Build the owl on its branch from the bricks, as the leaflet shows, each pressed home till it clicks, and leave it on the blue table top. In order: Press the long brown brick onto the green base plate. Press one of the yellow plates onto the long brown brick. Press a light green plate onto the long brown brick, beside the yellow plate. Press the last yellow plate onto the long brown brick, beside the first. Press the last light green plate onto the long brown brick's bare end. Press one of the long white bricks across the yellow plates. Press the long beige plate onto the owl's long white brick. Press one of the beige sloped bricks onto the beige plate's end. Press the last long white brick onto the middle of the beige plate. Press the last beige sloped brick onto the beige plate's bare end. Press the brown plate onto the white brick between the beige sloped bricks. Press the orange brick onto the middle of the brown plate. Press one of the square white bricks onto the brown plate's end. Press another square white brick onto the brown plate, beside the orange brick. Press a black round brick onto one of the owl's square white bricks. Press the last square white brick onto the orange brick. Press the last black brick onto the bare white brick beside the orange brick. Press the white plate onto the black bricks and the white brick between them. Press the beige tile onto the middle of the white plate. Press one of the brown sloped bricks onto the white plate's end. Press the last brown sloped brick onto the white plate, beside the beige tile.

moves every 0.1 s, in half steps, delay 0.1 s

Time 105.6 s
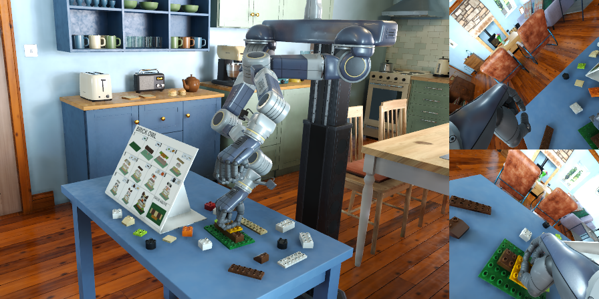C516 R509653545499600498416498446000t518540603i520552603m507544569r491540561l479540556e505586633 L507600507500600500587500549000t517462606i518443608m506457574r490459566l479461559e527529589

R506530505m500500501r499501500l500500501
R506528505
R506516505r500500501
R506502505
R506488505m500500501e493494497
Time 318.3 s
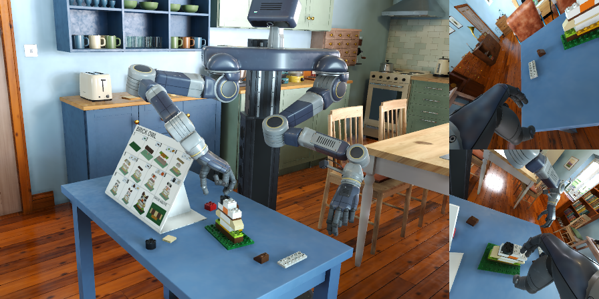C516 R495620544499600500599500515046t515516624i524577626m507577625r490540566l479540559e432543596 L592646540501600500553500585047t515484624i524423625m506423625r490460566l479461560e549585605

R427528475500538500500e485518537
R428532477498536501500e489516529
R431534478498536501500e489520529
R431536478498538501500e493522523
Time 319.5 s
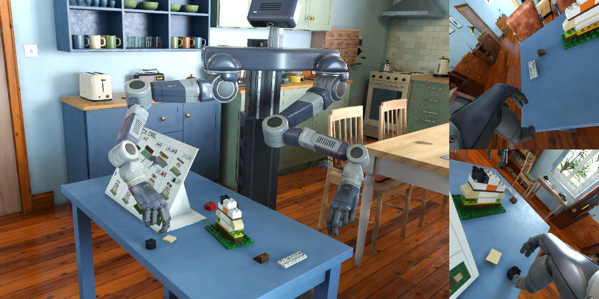C516 R451644529500600500579500439046t515516624i524577626m507577625r490540566l479540559e427557611 L592646540501600500553500585047t515484624i524423625m506423625r490460566l479461560e549585605

R489510497500508500500
R496504500498504501500
hold
hold
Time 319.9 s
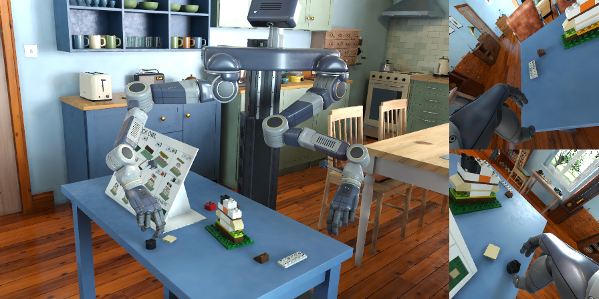C516 R449646528500600499575499434046t515516624i524577626m507577625r490540566l479540559e427559611 L592646540501600500553500585047t515484624i524423625m506423625r490460566l479461560e549585605

hold
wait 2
R503514501501500502500
R503530501
R503534501
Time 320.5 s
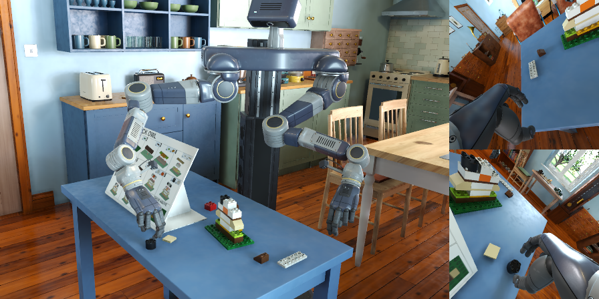C516 R449647528500600500575500434046t515516624i524577626m507577625r490540566l479540559e427560611 L592646540501600500553500585047t515484624i524423625m506423625r490460566l479461560e549585605

R501530502500500500500
R504524502
R503514501
R501506502
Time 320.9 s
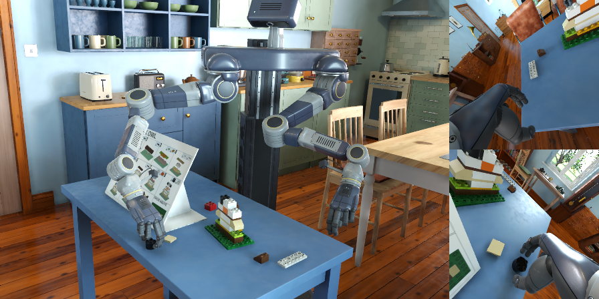C516 R449655528500600500575500434046t515516624i524577626m507577625r490540566l479540559e428566609 L592646540501600500553500585047t515484624i524423625m506423625r490460566l479461560e549585605

hold
R501500502
hold
hold
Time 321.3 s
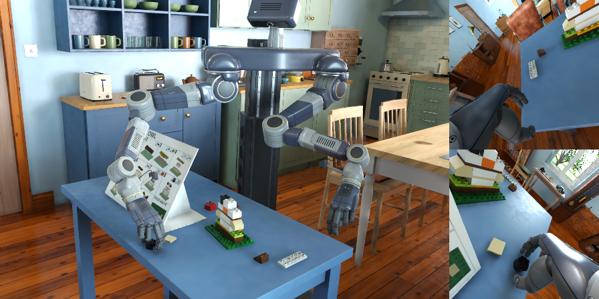C516 R449656527500600500575500434046t515516624i524577626m507577625r490540566l479540559e429567609 L592646540501600500553500585047t515484624i524423625m506423625r490460566l479461560e549585605

hold
Rt500509500i500491500m500492500
Rt500512500i500487500m500488500
Rt500512500i500486500m500488500
Rt500510500i500493500m500495500
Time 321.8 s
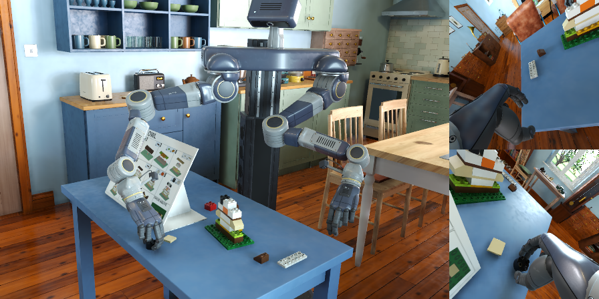C516 R449656527500600500575500434028t515525625i524568626m507568626r490540566l479540559e429567609 L592646540501600500553500585047t515484624i524423625m506423625r490460566l479461560e549585605

Rt500503499i499497499m499499499
Rt501509497i499495498m499497498r500500498l500500499
Rt502515495i499492497m499493497r500500497l500500497
Rt502516495i499491497r500500497
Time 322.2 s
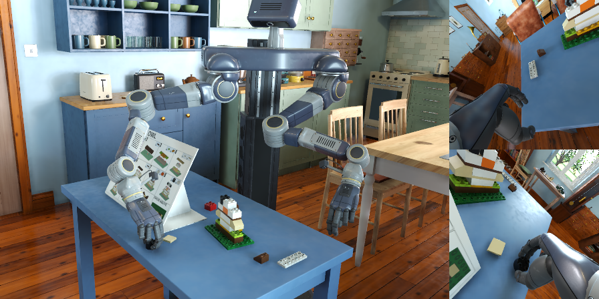C516 R449656527500600500575500434026t515526624i524566626m506567625r490540565l479540558e429567609 L592646540501600500553500585047t515484624i524423625m506423625r490460566l479461560e549585605

R503488501500498500500t502517495i499490497m500492497r500500497l501501498e499488491
R506470499500494500500t501516496r500500497l501501498
R518458487500488500500m500492498r500500497l501501498
R535454477500478500500r500500497l500500498
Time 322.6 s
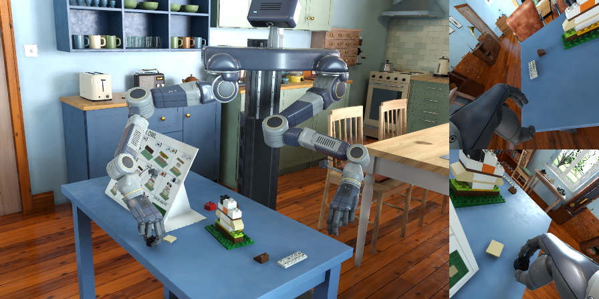C516 R450652527500600500578500437024t515526624i525565626m506566625r490540561l479540555e428564608 L592646540501600500553500585047t515484624i524423625m506423625r490460566l479461560e549585605

R552454470500470500500
R561458469500466500500t502516496r500501497l500500498e517480446
R566460470500466500500e520480444
R569462476500466500500e523484445
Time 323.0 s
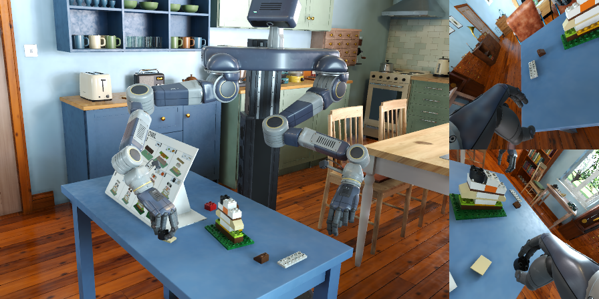C516 R461643520500600500590500456024t515526624i525565626m506566625r490541558l479541553e430560599 L592646540501600500553500585047t515484624i524423625m506423625r490460566l479461560e549585605

R573464482500466500500r499501499l500501499e523488449
R576464490500466500500e524488454
R576466499500466500500e525486455
R576466506500468500500r500502499e523484461
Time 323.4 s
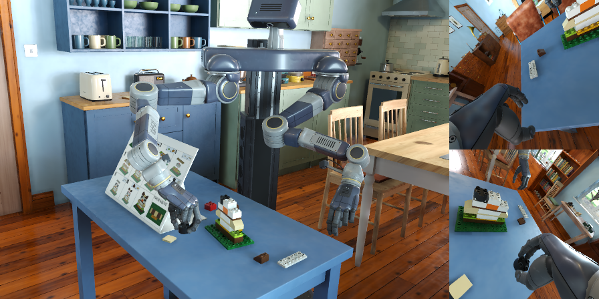C516 R477635516499600500598501481024t515526624i525565626m506566625r490542556l478542551e435556589 L592646540501600500553500585047t515484624i524423625m506423625r490460566l479461560e549585605

R577470517500468500500e519490470
R575472525500466500500e519488473
R571474535499466498500e516486476
R568476544502466499500e513486483
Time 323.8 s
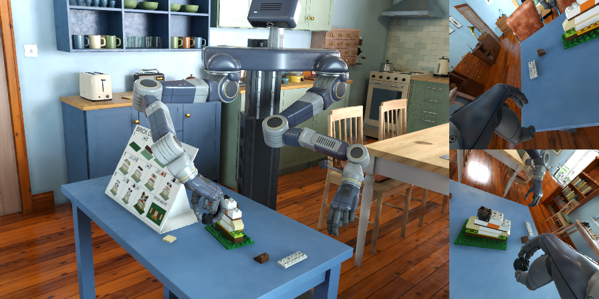C516 R493629520499600500600501506024t515526624i525565626m506566625r490543556l478542551e439552582 L592646540501600500553500585047t515484624i524423625m506423625r490460566l479461560e549585605

R564480550500466500500e511488484
R560484558500466500500e511492487
R551488558502468499500e508492490
R541496555502472499500e508494490
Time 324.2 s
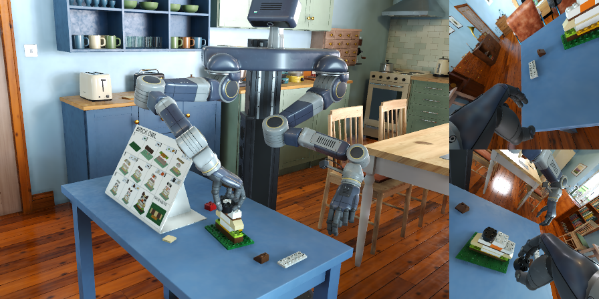C516 R507625531499600500595501532024t515526624i525565626m506566625r490543556l478542551e442549579 L592646540501600500553500585047t515484624i524423625m506423625r490460566l479461560e549585605

R531502544500478500500
R519506533500486500500
R510506522500490500500
R507506512
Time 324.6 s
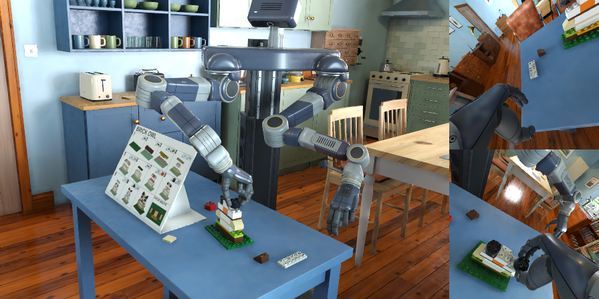C516 R512626539499600500589500546024t515526624i525565626m506566625r490543556l478542551e443549578 L592646540501600500553500585047t515484624i524423625m506423625r490460566l479461560e549585605

R503504505502498499500
hold
R501498502
hold
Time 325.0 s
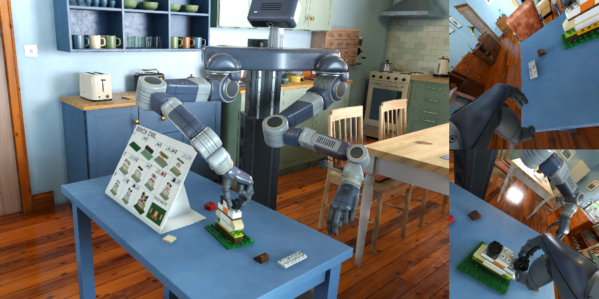C516 R513627540500600501588500547024t515526624i525565626m506566625r490543556l478542551e443550577 L592646540501600500553500585047t515484624i524423625m506423625r490460566l479461560e549585605

hold
R501498502498500501500
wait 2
R500506507496504498500
R498512513494506497500
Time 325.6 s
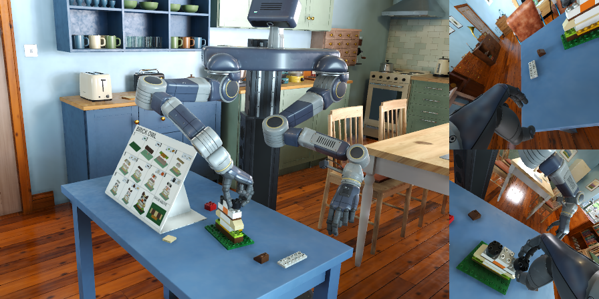C516 R513627540500600500588500547024t515526624i525565626m506566625r490543556l478542551e443549577 L592646540501600500553500585047t515484624i524423625m506423625r490460566l479461560e549585605

R497510511495504499500t503517496i497490497m500492497
R500506507
R500506504
R501506502
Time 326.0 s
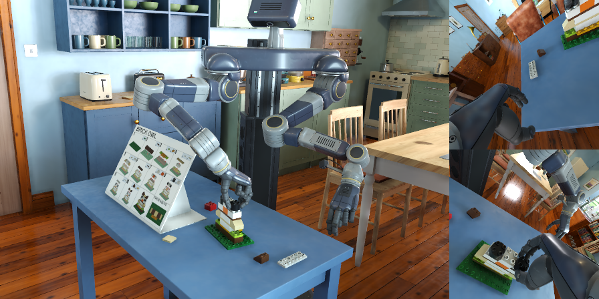C516 R512629542501600497590500545025t516526624i523565626m506566625r490543556l478542551e441551580 L592646540501600500553500585047t515484624i524423625m506423625r490460566l479461560e549585605

R501502502
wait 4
Rt503527491i498486496m500488495r500500501
R501502502t505538484i498480493m499483492
R501506502t505539483i497479493m499482492
